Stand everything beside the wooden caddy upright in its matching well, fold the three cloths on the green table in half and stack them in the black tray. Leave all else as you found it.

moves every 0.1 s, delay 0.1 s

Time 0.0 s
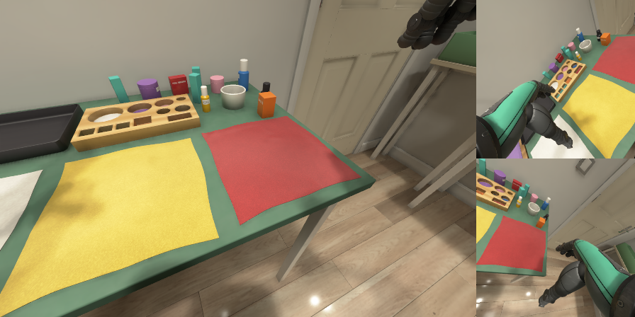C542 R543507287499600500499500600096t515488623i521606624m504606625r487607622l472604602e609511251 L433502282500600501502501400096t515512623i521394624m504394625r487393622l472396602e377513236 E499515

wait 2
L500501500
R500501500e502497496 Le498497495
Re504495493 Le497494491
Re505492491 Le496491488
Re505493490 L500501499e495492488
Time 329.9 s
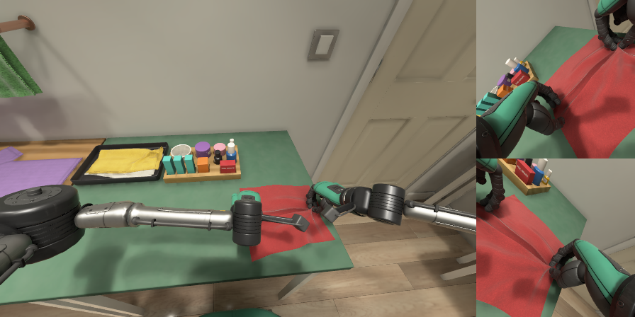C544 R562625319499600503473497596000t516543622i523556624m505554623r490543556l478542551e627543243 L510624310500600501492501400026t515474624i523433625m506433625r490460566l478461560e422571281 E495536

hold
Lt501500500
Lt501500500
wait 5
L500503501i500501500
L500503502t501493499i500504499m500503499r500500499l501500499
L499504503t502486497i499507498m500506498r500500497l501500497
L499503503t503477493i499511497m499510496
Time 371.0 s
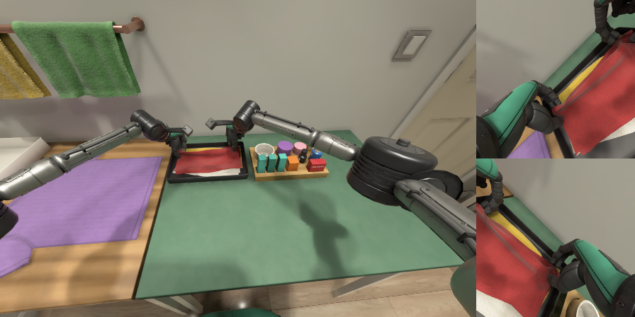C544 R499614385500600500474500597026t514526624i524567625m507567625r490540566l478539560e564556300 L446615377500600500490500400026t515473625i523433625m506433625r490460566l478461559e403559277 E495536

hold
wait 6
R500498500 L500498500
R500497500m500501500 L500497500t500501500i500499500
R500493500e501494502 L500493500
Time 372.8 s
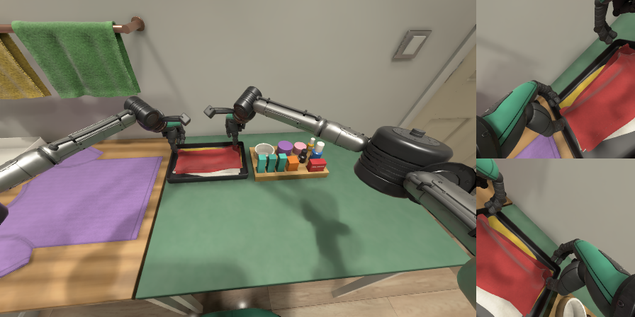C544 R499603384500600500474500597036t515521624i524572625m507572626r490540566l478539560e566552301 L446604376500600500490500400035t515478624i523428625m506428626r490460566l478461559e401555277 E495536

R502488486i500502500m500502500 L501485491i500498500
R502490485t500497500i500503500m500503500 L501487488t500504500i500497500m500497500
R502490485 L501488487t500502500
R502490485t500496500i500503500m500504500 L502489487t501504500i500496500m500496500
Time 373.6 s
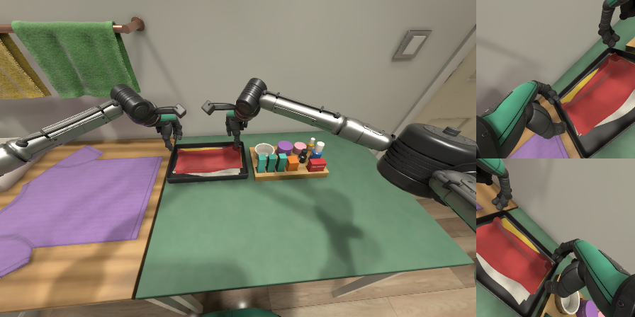C544 R500595373500600500474500597048t515515624i524578625m507579626r490540566l478539560e575549300 L447595368500600500491500400047t515484624i523422625m506422626r490460566l478461559e395551273 E495536

R500498495 L500496497
R500499498 L500498499t500501500i500499500
hold
hold
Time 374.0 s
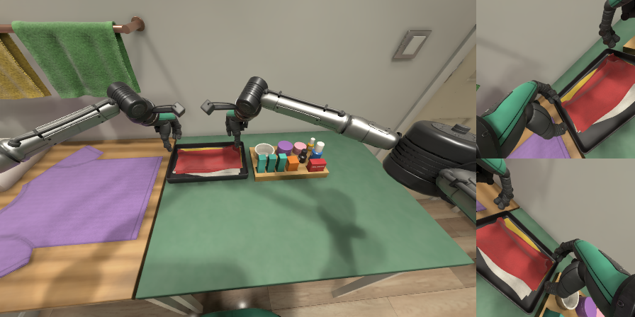C544 R500593371500600500474500597051t515514624i524580625m507580626r490540566l478539560e577548300 L447593366500600500491500400051t515486624i524420625m506420626r490460566l478461559e394551273 E495536

R500500500m500499500 L500501500
R500501501t500502500i500498500m500497500 L500502501t500498500i500502500m500502500
R499504503t501505500m499498499 L500504502t500495500m500503499
R499507504t500502500m500498500 L501506504t500498500m500503500
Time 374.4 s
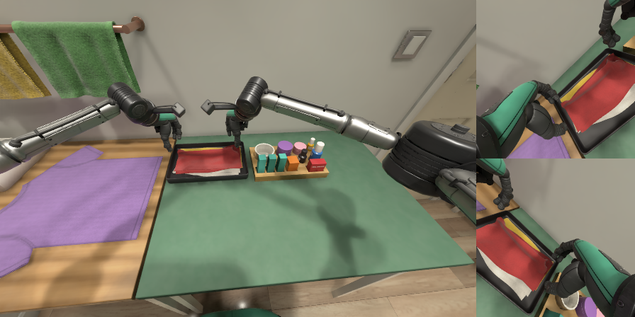C544 R500594371500600500474500597047t515516624i524578625m507578625r490540566l478539560e576548300 L447594366500600499491499400048t515485624i523421625m506422625r490460566l478461559e395551273 E495536

R499509505t500501500 L501509505t500498500
R498510507t501509499i499495500m500495499r500500498l501500498 L500510506t501491499i500505500m500505499r500500498l501500499
R498510508t500501500i500498500m500498500r500501500l501500500 L500511507t500498500i500502500m500502500r499500500l501500500
R498510508t500504500i500496500m500495500r500500501 L500511507t500496500i500505500m500505500
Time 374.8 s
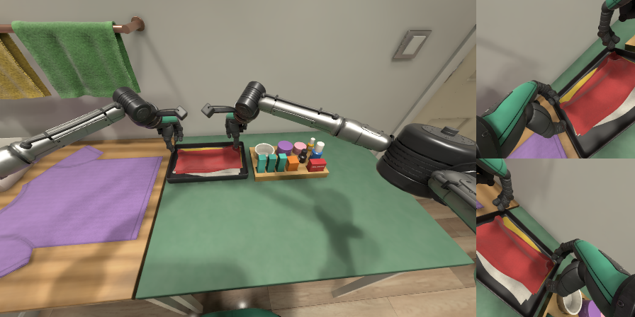C544 R499598374500600499474501597039t515521624i523576625m506575625r490540565l479539559e575550300 L447597368500600499491499400040t516479624i524424625m506425625r490460565l479461559e396552274 E495536

R499511507t499503500i500496500m500496500r500500501l500500501 L501512507t499497500i500505500m500504500r500500501
R498511507t500506500i500493500m500495500 L500512507m500505500
R499512508t500503500i500496500m500495500 L500511507t500496500i500505500m500505500
R498511508t500505500i500494500m500496500 L500511507501499500500t500497500i500505500m500505500
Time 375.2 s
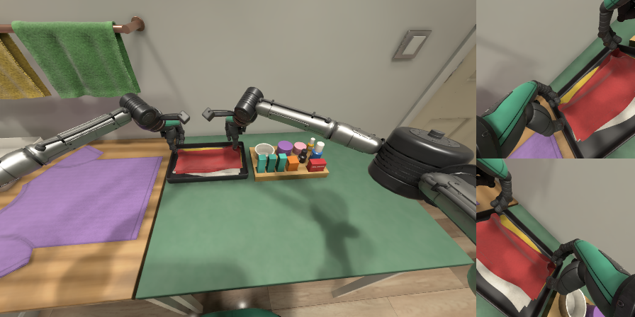C544 R499602377500600499474501597030t515525624i524570625m506570625r490540566l479539560e572551300 L447602372500600499491499400031t515476624i523429625m506430625r490460566l479461559e398554275 E495536

R498511507t500503500m500495500 L501511507t500497500i500505500m500505500
R498511507t500503500i500496500m500495500 L500512506t500496500i500505500m500505500
R499512506t500503500i500496500m500495500 L500511506t500496500i500505500m500505500
R499512505t500503500i500496500m500495500 L500512505t500496500i500505500m500505500
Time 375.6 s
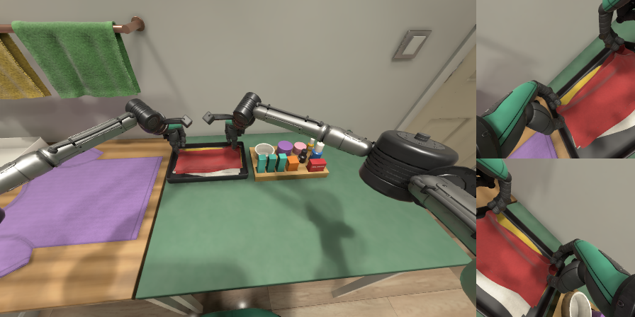C544 R498607380500600499474501597020t515528624i524564625m506563625r490540566l479539560e568554301 L447607375501600500492500400020t515471624i524436626m506437625r490460566l479461559e401556277 E495536

R499513504t500504500i500496500m500496500 L500512504t500496500i500505500
R499513504t500504500i500496500m500497500 L500513503t500496500m500502500
R499513503t500504500 L500513502t500496500e503501502
R500512502t500504499i500498499m500497499r500500499 L500513502t500496499i500503499m500503499
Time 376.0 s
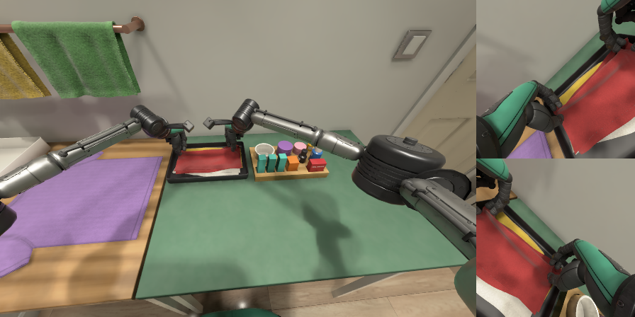C544 R498613382500600499474501597011t515533624i524559625m506559625r490540566l479539560e565556300 L447613376501600500492500400011t515467624i524441626m506441625r490460566l479461559e403558278 E495536

R500511501t501511496i499494498m499493497r500500497l500500498 L499510501t500499500i501500500m500501500
R500509501t500501500i500500501m500499500r499500500l501500500 L500508501t500497499i500502499m500502499
R500506501t500504499i500498500m500499500r500500499l500500499 L500506500t500494498i499503499m500502499r500500497l500500498
R500504501t500508498i499496499m500498499r500501498l500500498 L500504500t500500501i500499500m500499500r500500501l500501500
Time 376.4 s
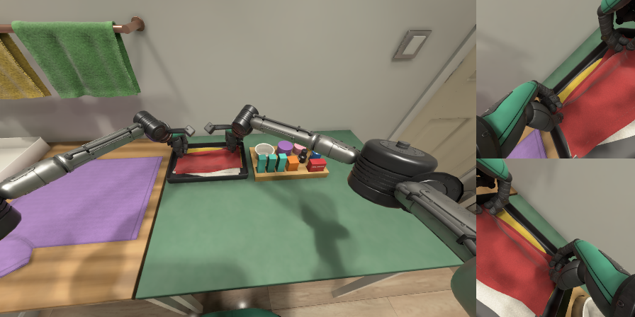C544 R498616382500600500474500597003t516538623i523557625m506556624r490540565l479539559e565557300 L447616377501600500492500400006t515464624i524443625m506443625r490460566l479461559e404558278 E495536

Rt501512496i499494498m500495498r500500497 L500502500m500498501r500500501l500500501
Rt501507498i499496499m500497499r500500497l501501497
Rt500502499i500498499m500499500r500500497 Lt500501500m500498501
Rt500499501i500499500m500500501l501501498 Li500499501
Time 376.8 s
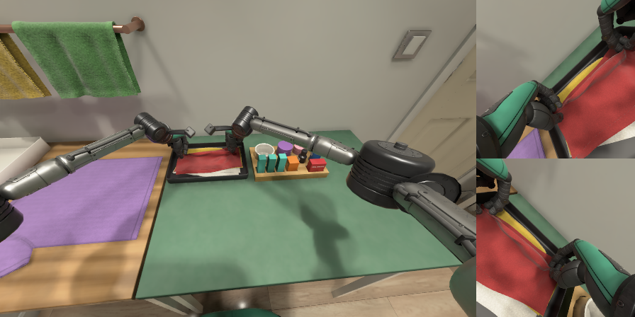C544 R498617382500600500474500597000t516543622i523555625m506553623r490540561l479540556e564558300 L447617377501600500492500400008t515465625i524442625m506442625r490460566l479461560e404559278 E495536

Rt500498501m500501501r500500497l500500498 Lm500499501
Rt500496501i500500501m500502501r500501498l500500498
R500501500t500497501r500501500l499500500 L500501499
Rr500501502l500500502
R500502499t500498501r500500503 L500501500i500501499
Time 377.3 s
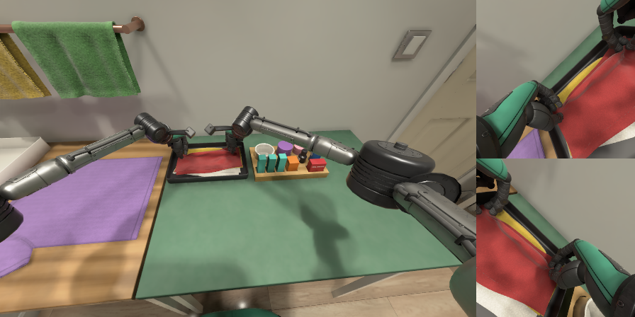C544 R498617382500600500474500597001t516539623i523556625m506555624r490541559l478540554e564558300 L447617377501600500492500400009t515465624i524440626m506441626r490460566l479461560e404559278 E495536

Rr500499503l501499503 L500501500
R500502500r500499503 L501502500m500501500
Rm500500501 L500502500i499501500
R500502500l500500501 L500502500
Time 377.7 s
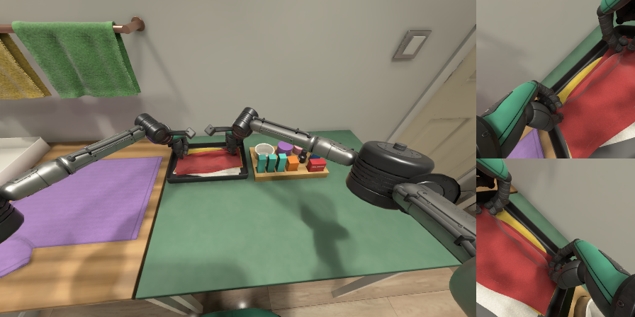C544 R498618382500600500474500597003t515538624i523556626m506555625r490540563l479539557e564558300 L447618377501600500492500400009t515465624i524441625m506441626r490460566l479461560e404559278 E495536

R500502500r500500501l500500501
Li500501500
R500502500 Lm500500499
L500501500
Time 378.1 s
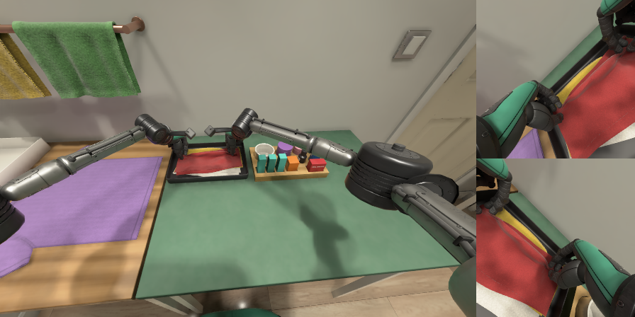C544 R498619382500600500474500597003t516537624i523556626m506555625r490540564l479539558e564559300 L447618377501600500492500400009t515465624i523442626m506441626r490460566l479461560e404559278 E495536

hold
Rt499500500r500500501l500500501
hold
Li501501500
hold
Lt500501500i501500500m500499501
R500499500t500499500i500501500m500501500
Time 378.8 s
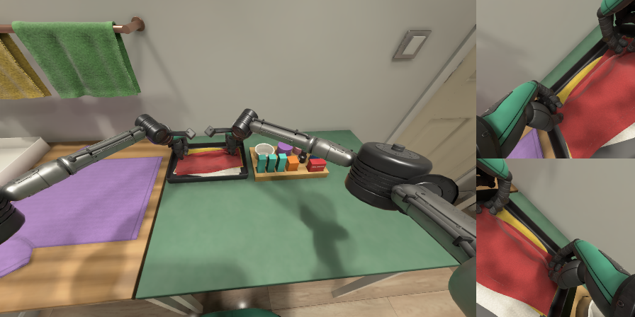C544 R498619382500600500474500597003t516537624i523555626m506555625r490540565l479539559e564559300 L447618377501600500492500400009t515465624i524442626m506441625r490460566l479461560e404560278 E495536

R500498500t500498500i501502500m500503500 L500499500t500502500i500497499m500497501
R500495500t499495500i501506500m500507500r500500501 L500496500t500502500i499496499m500496500
R500493500t499497500i500503500m500504500 L500494500t500502500
R500491500t500494500i500507500m500507500 L500491500t500504500i499495500m500494500
R500489499 L501489500i500497501m500497500
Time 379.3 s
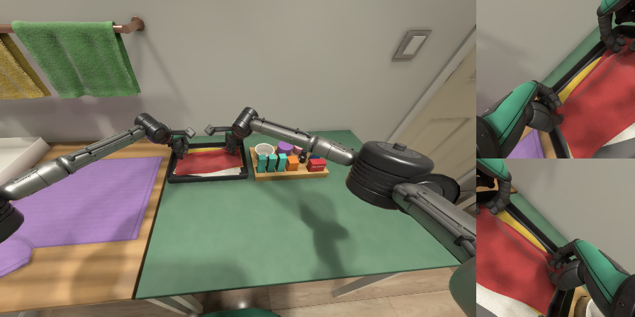C544 R498618382500600500474500597011t515534624i524560625m506560625r490540566l479539559e564558300 L447617377501600500492500400014t515467624i524438625m506438625r490460566l479461560e404559278 E495536

R500487499 L500487500
R500485499m500501500 L500487499
R500484499 L500486499
R500484499 L500485499
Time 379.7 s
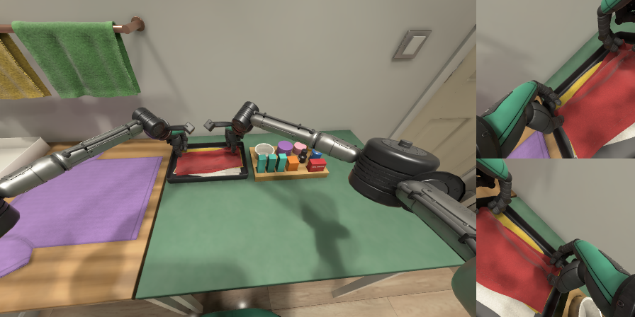C544 R498612382500600500474500597020t515530624i524565625m506565625r490540566l479539559e565556300 L447612377501600500492500400021t515471624i524435626m506435625r490460566l479461560e403557278 E495536

R501485497 L500485497
R501486494 L501487495500501501500
R501487492 L501488492
R501489490 L501489491
